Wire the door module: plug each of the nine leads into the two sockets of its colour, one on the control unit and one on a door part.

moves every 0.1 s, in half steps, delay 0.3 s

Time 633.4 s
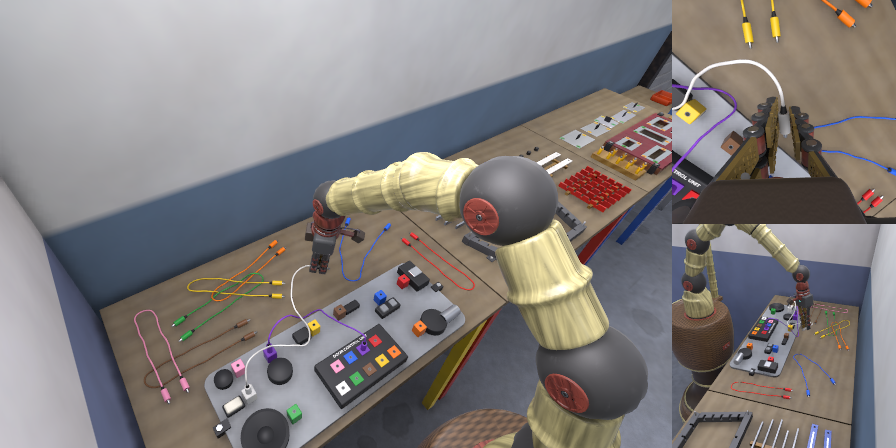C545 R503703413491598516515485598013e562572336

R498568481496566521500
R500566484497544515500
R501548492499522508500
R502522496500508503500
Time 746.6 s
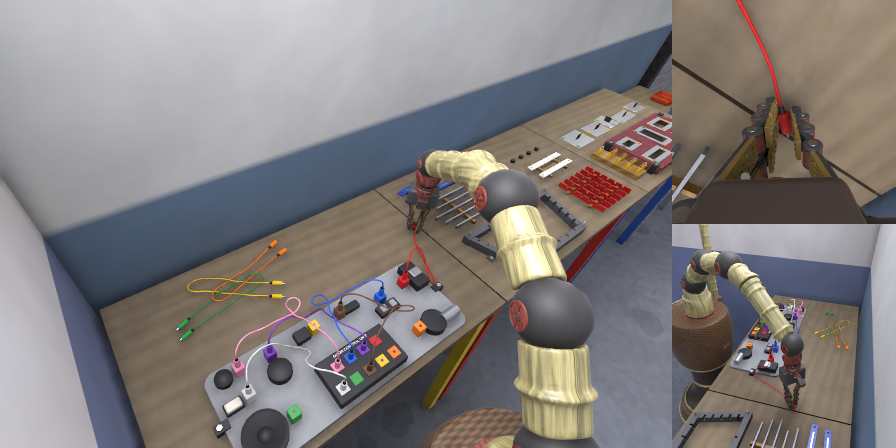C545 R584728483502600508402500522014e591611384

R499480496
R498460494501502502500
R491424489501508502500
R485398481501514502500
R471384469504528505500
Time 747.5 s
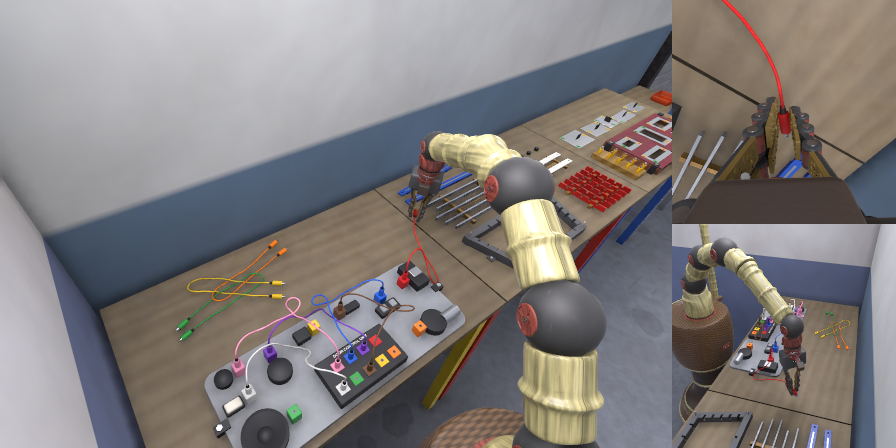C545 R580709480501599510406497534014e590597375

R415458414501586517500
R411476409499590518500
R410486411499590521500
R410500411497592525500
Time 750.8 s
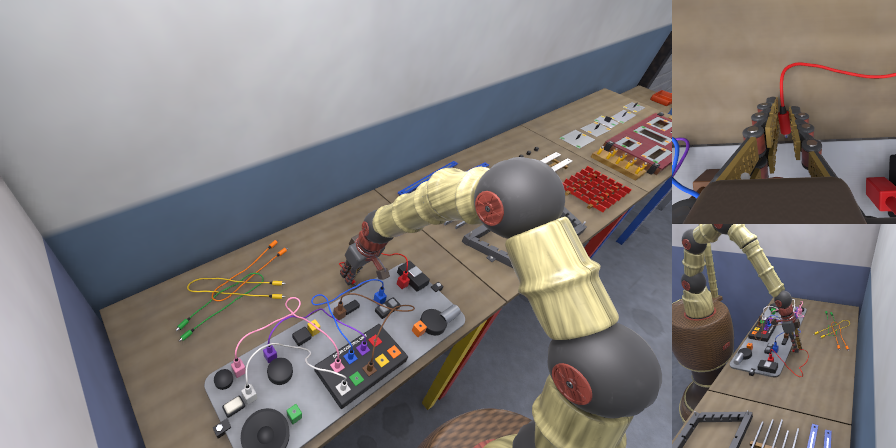C545 R528724423483596522580500559013e571578344

R512486486
R512486483
R512488483
R512490486
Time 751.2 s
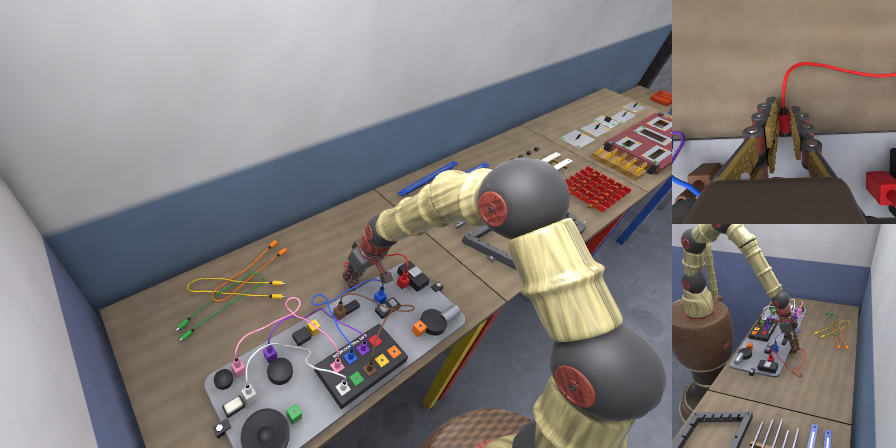C545 R529724421483596523580500559014e572578343

R510494487
R511496489
R507496492500502500493
R498494504
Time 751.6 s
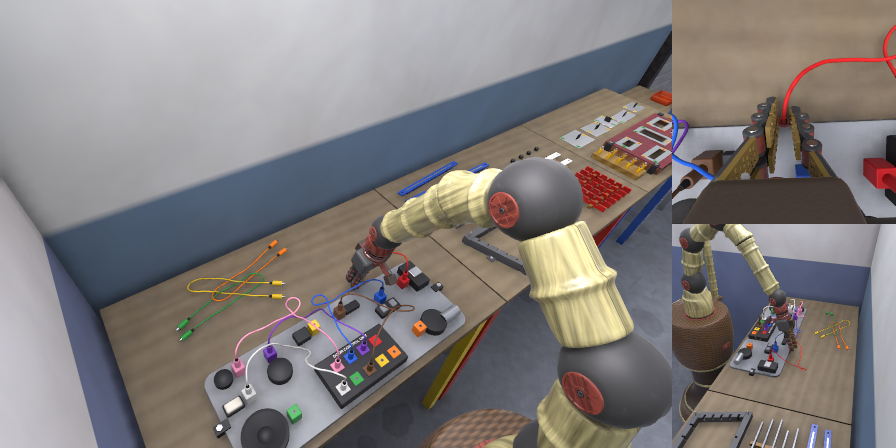C545 R532722418484596523580500559014e574575340

R488490520
R476478537
R470464543
R476434534
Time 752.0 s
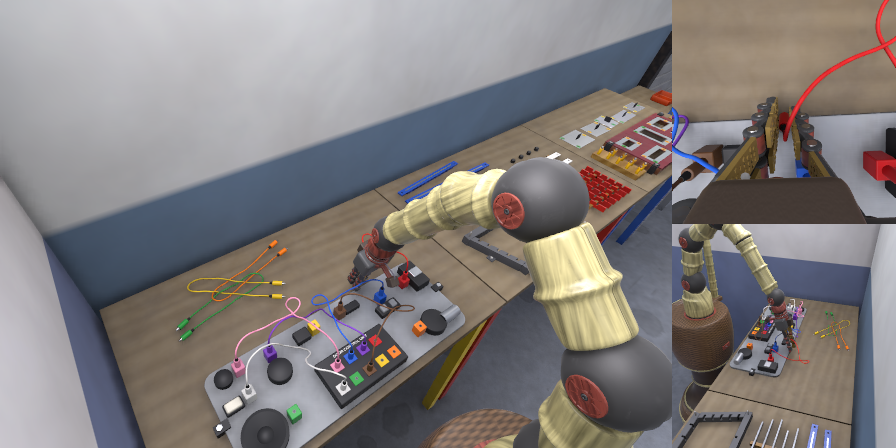C545 R532722417484596523581500559013e574575340

R486408518
R501390492500500500500
R511388466497504500500
R521402436496506498500
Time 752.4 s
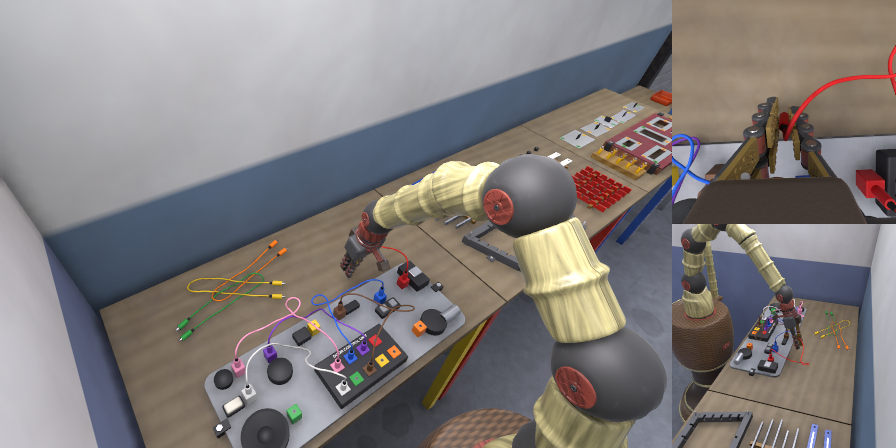C545 R526714425484596523581500559012e572574341

R528424409496508498500
R535450392494510499500
R539470381493512498500
R541490377492512496500
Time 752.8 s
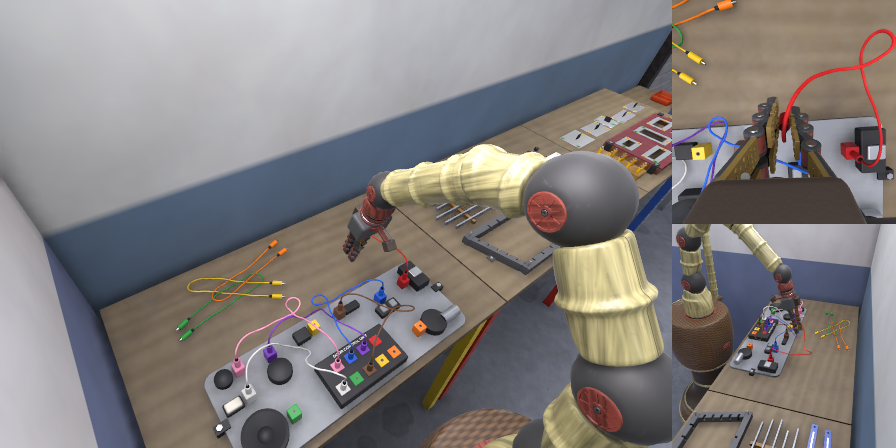C545 R528692419485596522582500557012e579564327

R539502375492512496500
R539516375492512496500
R537530379493510498500
R532552399493510498500
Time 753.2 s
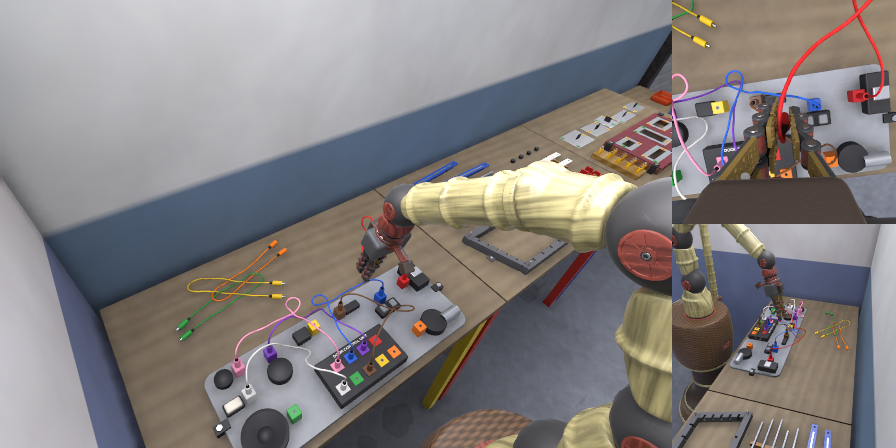C545 R535684394488597521587500550012e588557306

R525564425495508497500
R508558471496504498500
R493540511497502500500
R490520526
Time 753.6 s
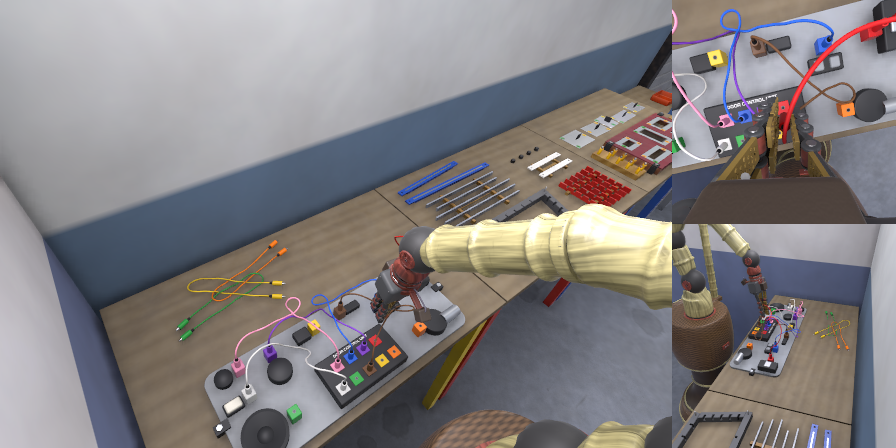C545 R543691369491598518591500542012e596555292

R491506525
R497498512
hold
hold
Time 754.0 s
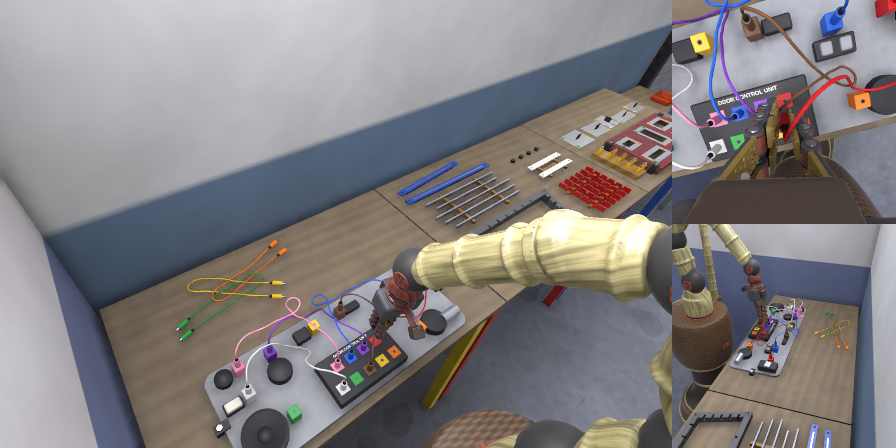C545 R542701369493599516592500540012e590557300

hold
hold
hold
hold
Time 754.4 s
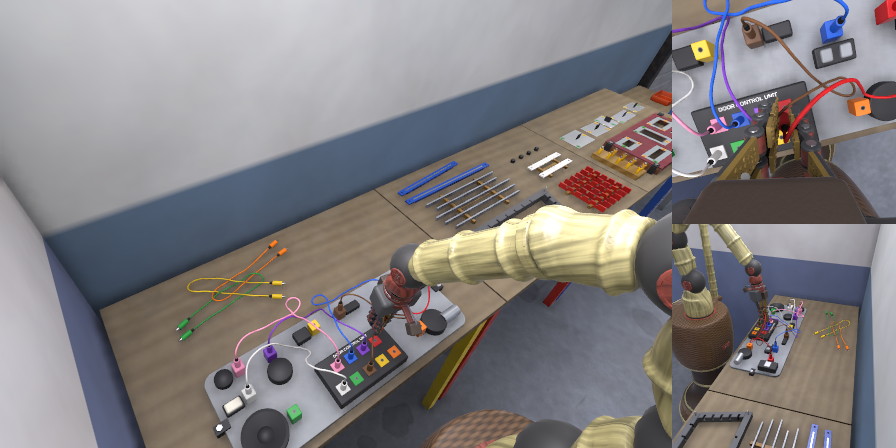C545 R542701370493598517591500540012e590557300

hold
hold
hold
hold
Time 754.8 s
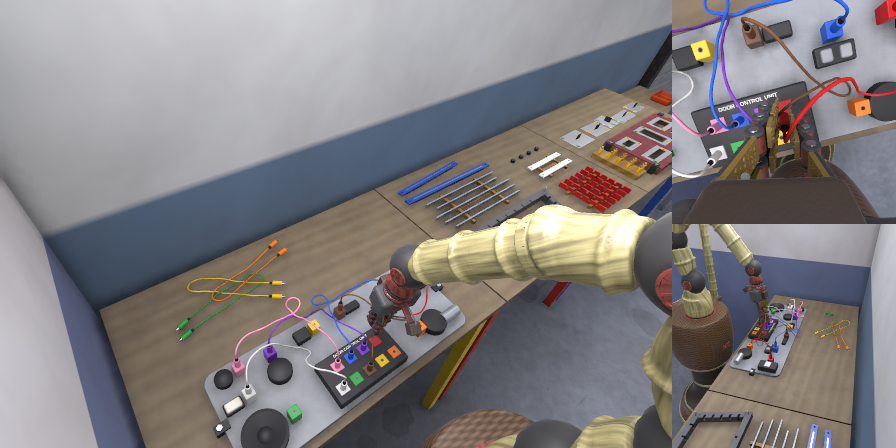C545 R541701370493598516591500540012e590557300

R503500500497500500500
R501504502493500498500
R501508504488500494500
R499512506484500492500
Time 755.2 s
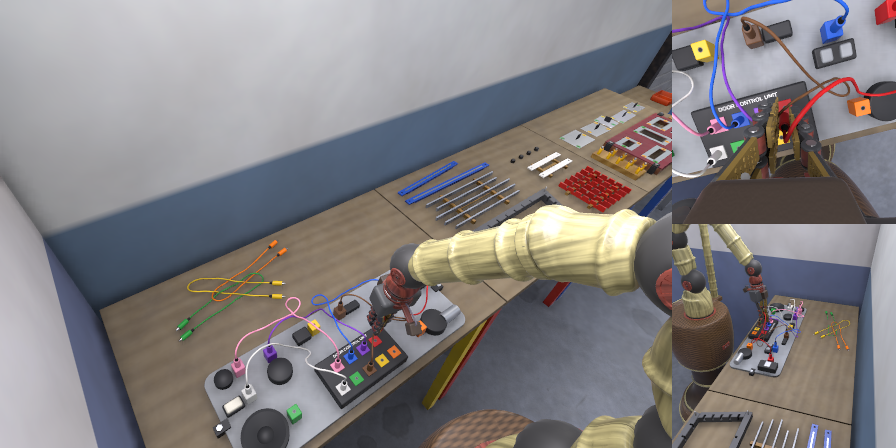C545 R542701370493598516591500540012e590557300

R499514506481500492500
R499514506484500492500
R501514504485500494500
R502518503488500494500
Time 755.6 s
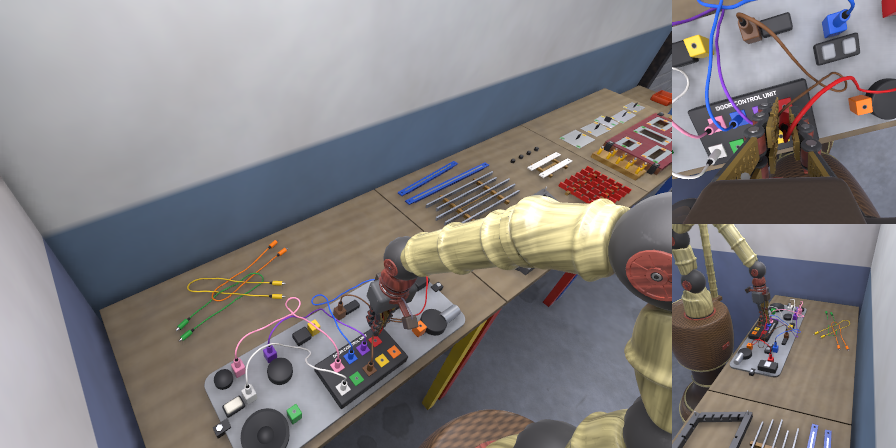C545 R541704371498600506591500540012e584559309

R502520503493500498500
R501520502
R502518499500500500500
R503516498
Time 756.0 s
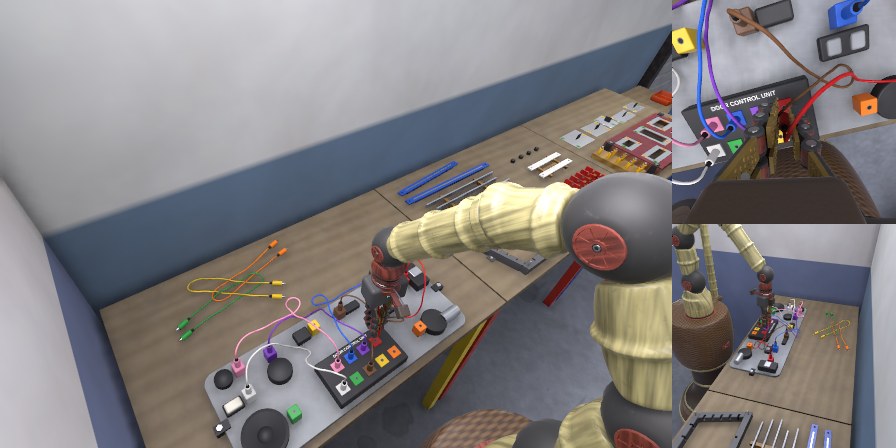C545 R541707372503600496591499541012e580562315

R503516498
R502516499
R502516499
R503520498
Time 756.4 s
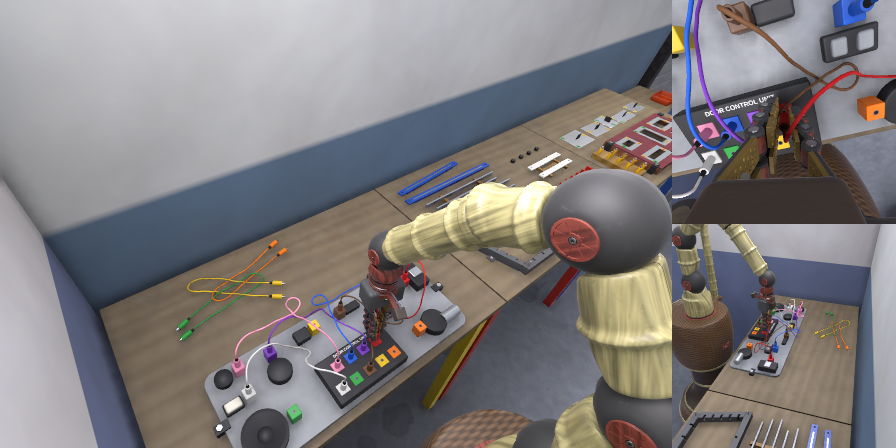C545 R541712372503600495591499541012e578563319

R503524498
R505524496
hold
R503516495
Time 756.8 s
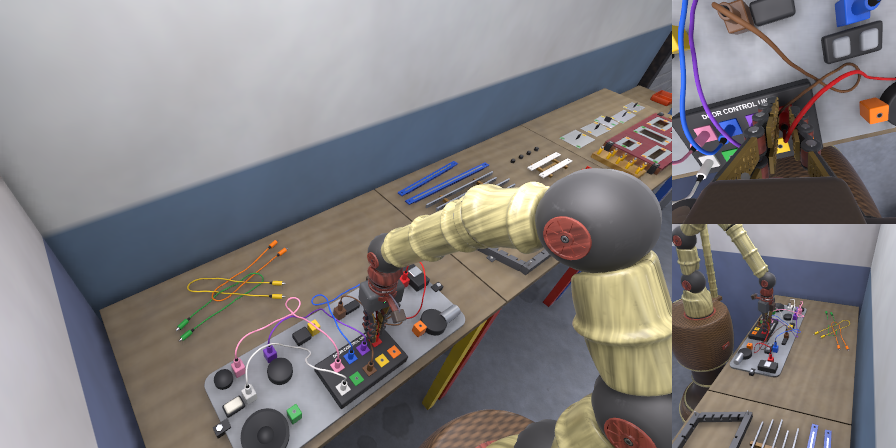C545 R541714373503600495591499541012e577564321

hold
hold
R503506498
R503500500500500500510
R501498502
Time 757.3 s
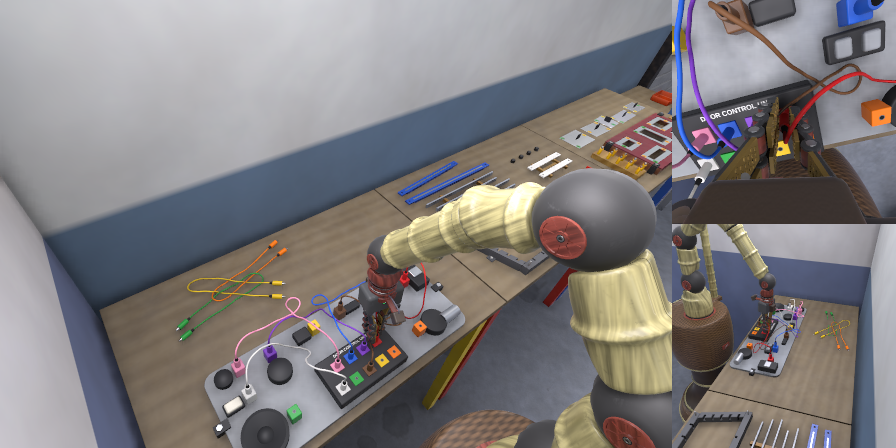C545 R541715373503600495591499541012e576565321

hold
hold
hold
R503496498
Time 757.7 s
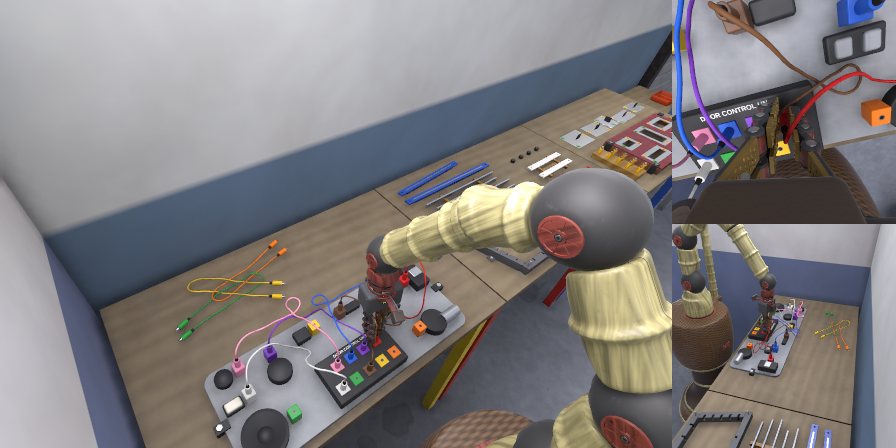C545 R541715373504600494591499541012e576565321

R503496495
R507496487
R513494477
R520484461
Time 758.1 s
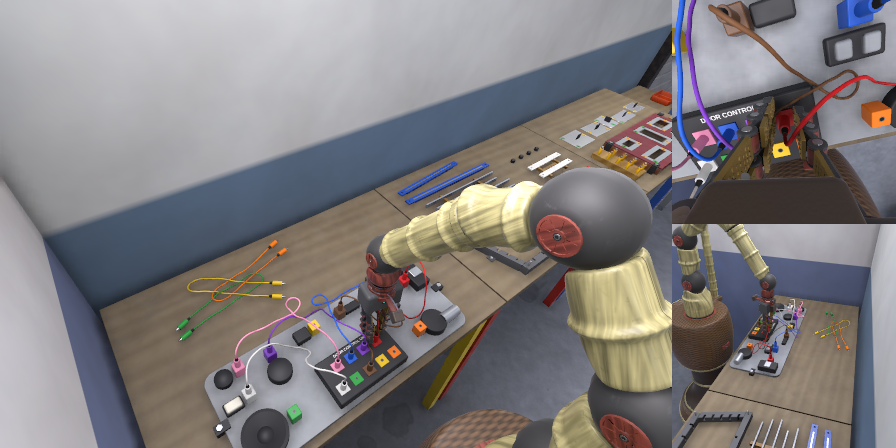C545 R540715373503600494591499541022e576565321

R523472449
R521440453
R514410466500498500506
R490398490500492500500
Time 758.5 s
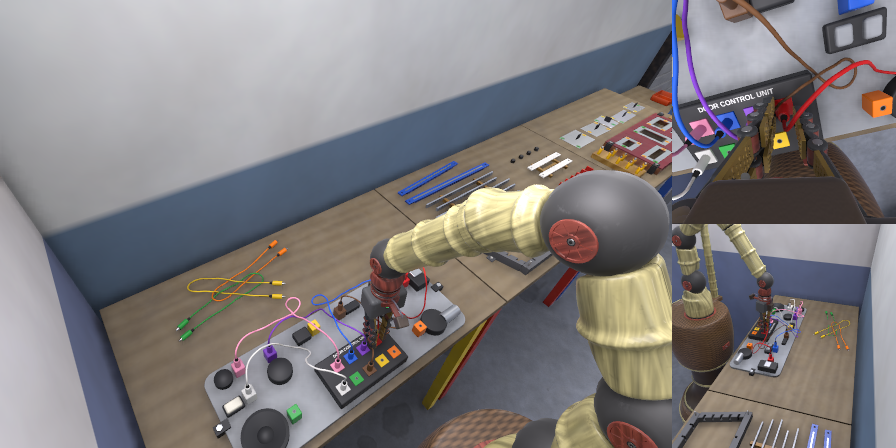C545 R543714368503600495591499541022e579563317

R461406515498484501500
R428432541497472500500
R403460558499462498500
R389480566499458498500
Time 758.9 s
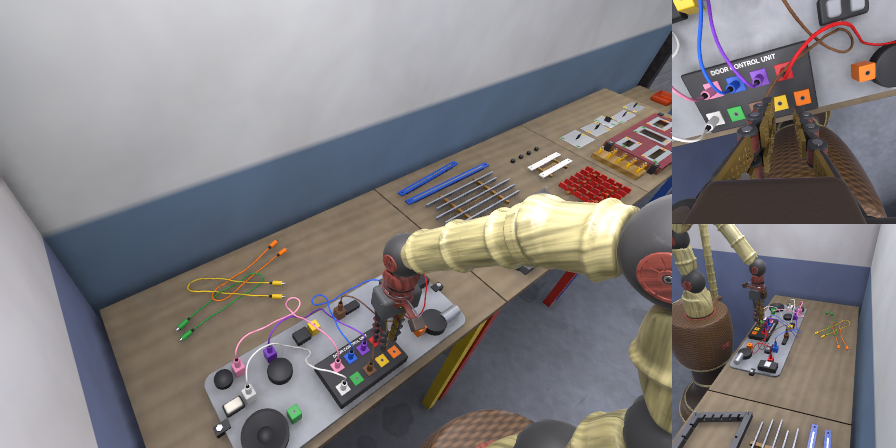C545 R545698361503600496590499543023e588557302

R388486565500458500500
R390490561501456502500
R391492562500456503500
R391498562500456503500
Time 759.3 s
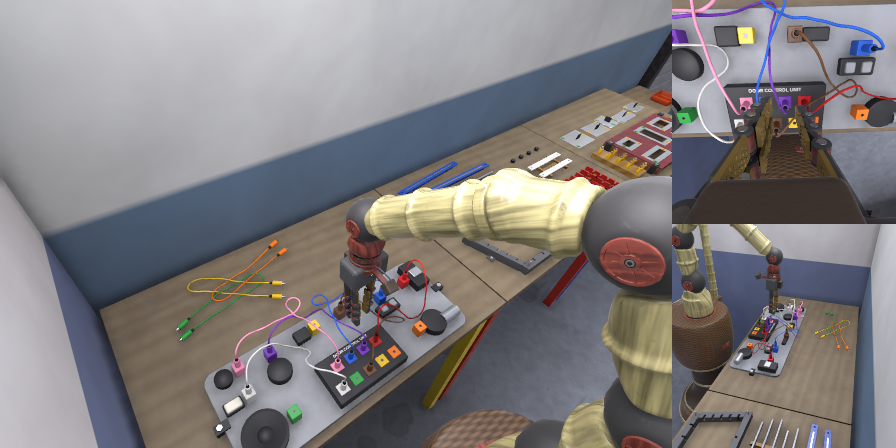C545 R525688372505600496577499564028e579558310

R388502565501456502500
R390512564501458502500
R391522562501458502500
R400538560501460502500
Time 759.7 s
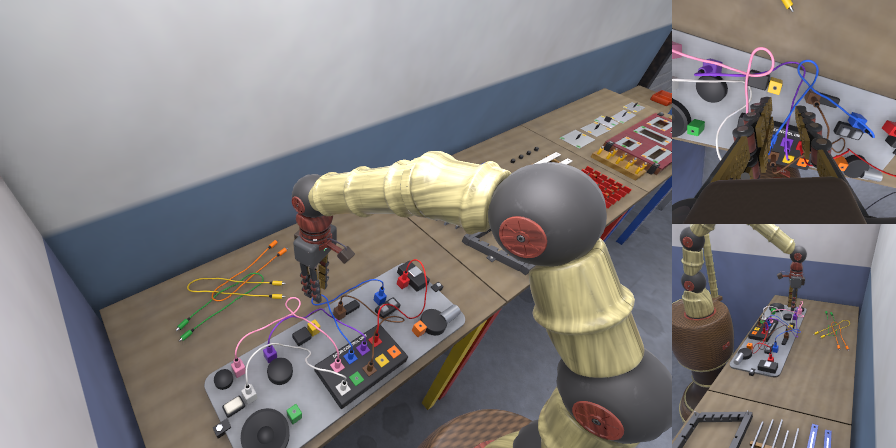C545 R501687385506600497552500585028e562566323

R408556554501464502500
R423576545501470502500
R442590536502476503500
R464578523502484503500
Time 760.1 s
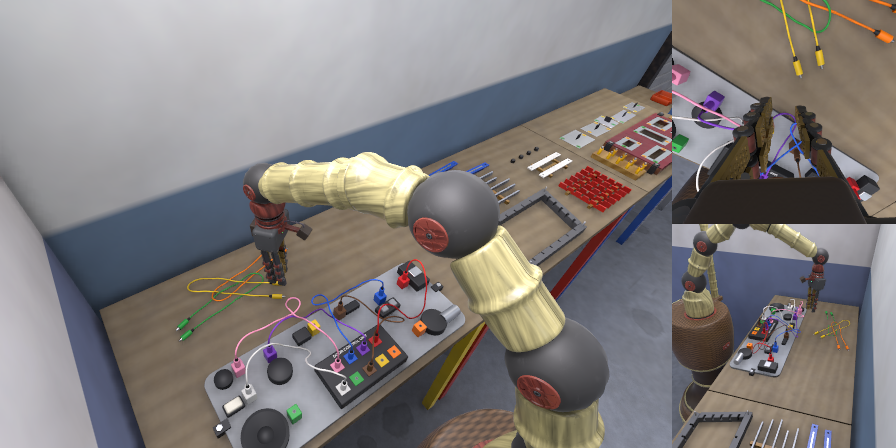C545 R477692399508600498523500597028e544580336

R485556510502492503500
R497526502
R502508499
hold
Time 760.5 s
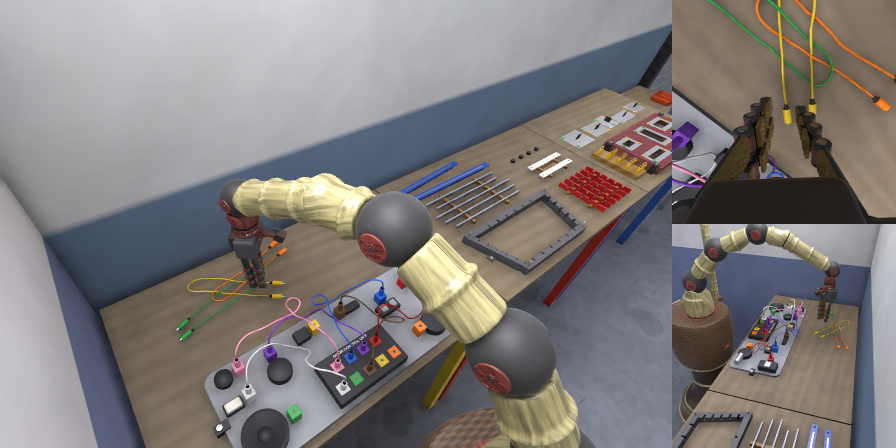C545 R463710407508600499506500600028e532596345

hold
R510504500499498498500
R519512498
R530524497500496497500
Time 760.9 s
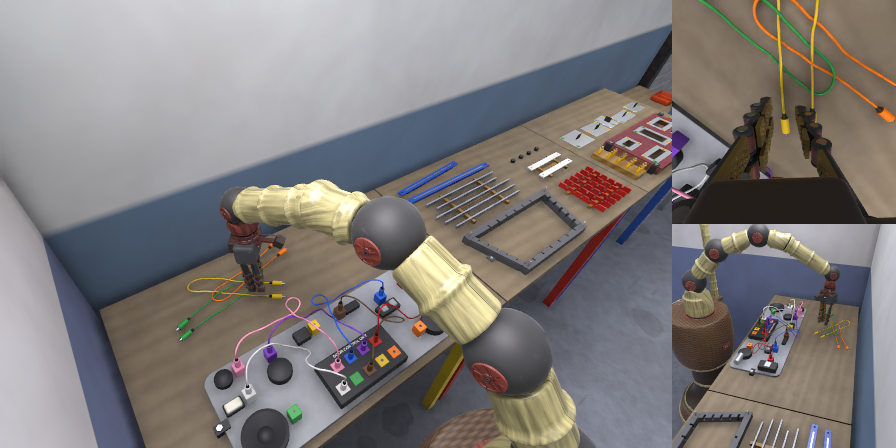C545 R462714407507600500505499600028e531598345

R538530496499494496500
R536536497499494496500
R528534501500496497500
R519530498500498497500
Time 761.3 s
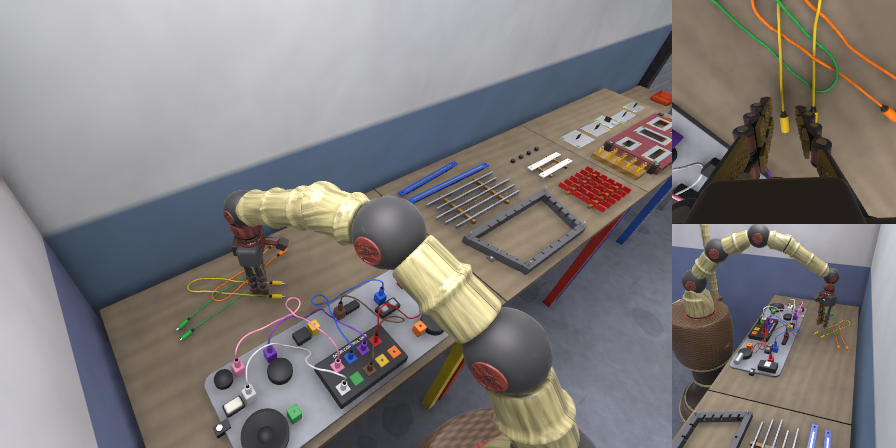C545 R465718407508600500503500600028e531598346

R510524497
R504514499
R503506500
R502500499
